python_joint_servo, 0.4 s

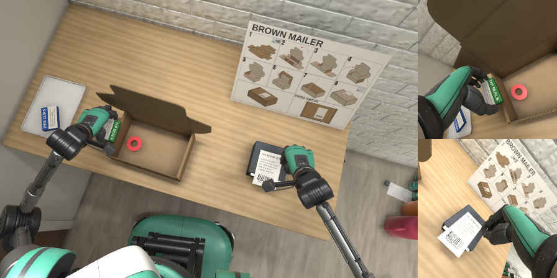R joints 49 101 -45 129 77 -51 33, 426 -338 993, 0 0 -100, 99 10 0, 0, tips 14 42 123, 22 51 126, 4 49 125, -13 50 122, -27 53 109. L joints 32 41 -16 127 38 -97 30, 472 213 980, 0 0 -100, -99 11 0, 65, tips 15 -6 125, 21 -86 125, 4 -86 125, -12 -80 122, -28 -90 109. Torso joints 258. Base. Camera 244 -129 1874, 25 3 -97, 12 -99 0
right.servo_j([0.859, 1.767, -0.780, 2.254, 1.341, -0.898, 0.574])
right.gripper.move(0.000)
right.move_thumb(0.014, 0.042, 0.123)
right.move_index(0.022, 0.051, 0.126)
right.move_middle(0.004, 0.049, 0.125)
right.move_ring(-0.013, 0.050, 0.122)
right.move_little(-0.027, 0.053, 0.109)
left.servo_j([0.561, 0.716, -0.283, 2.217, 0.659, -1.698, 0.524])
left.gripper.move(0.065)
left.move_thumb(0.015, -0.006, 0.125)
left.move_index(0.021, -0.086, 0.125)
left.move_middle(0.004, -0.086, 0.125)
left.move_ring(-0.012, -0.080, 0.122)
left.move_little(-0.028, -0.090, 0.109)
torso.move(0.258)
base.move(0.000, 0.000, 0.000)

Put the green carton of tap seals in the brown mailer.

right.servo_j([0.859, 1.768, -0.780, 2.255, 1.342, -0.897, 0.574])
right.move_thumb(0.015, 0.044, 0.123)
right.move_index(0.022, 0.049, 0.125)
right.move_ring(-0.013, 0.051, 0.122)
left.servo_j([0.678, 0.535, -0.542, 2.237, 0.499, -1.791, 0.658])
left.gripper.move(0.050)
left.move_thumb(0.015, -0.020, 0.124)
left.move_index(0.021, -0.076, 0.125)
left.move_middle(0.004, -0.081, 0.125)
left.move_little(-0.027, -0.090, 0.109)
